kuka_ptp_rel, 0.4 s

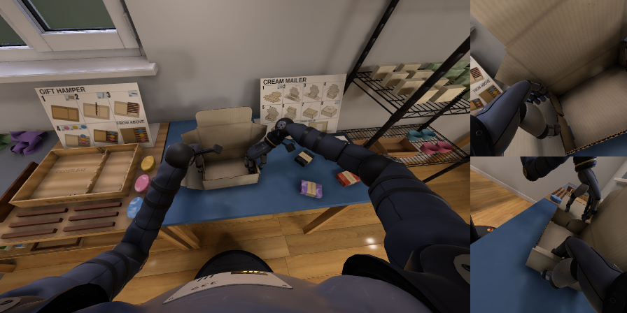R joints 58 36 -73 75 110 -73 -63, 487 -125 30, -25 4 -97, -8 99 7, 4, tips 16 34 123, 20 53 126, 4 53 125, -12 53 121, -27 52 109. L joints 20 11 -29 117 0 -96 38, 504 101 85, 2 -8 -100, -99 -11 -1, 60, tips 15 -10 124, 21 -85 126, 4 -85 126, -12 -85 121, -27 -87 110. Torso joints 665. Base. Head -5 52. Camera 119 -6 609, 62 -5 -79, -9 -100 0

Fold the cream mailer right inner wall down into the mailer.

R: PTP_REL {A1 0.70, A2 -5.94, A3 -0.46, A4 -12.19, A5 3.24, A6 -8.05, A7 -1.75}
R: GRIP(0.0)
R: SET_thumb({thumb_x -1.2, thumb_y -3.3, thumb_z 1.1})
R: SET_index({index_x 0.3, index_y 2.0, index_z 0.1})
R: SET_middle({middle_x -0.1, middle_y 1.1, middle_z 0.9})
R: SET_little({little_x -0.9, little_y -0.4, little_z -0.1})
L: PTP_REL {A1 0.08, A2 -0.03, A3 0.00, A4 -0.11, A5 0.02, A6 0.00, A7 -0.02}
L: GRIP(59.7)
L: SET_thumb({thumb_x -0.8, thumb_y 0.9, thumb_z -0.4})
L: SET_index({index_x -1.0, index_y 1.1, index_z -0.3})
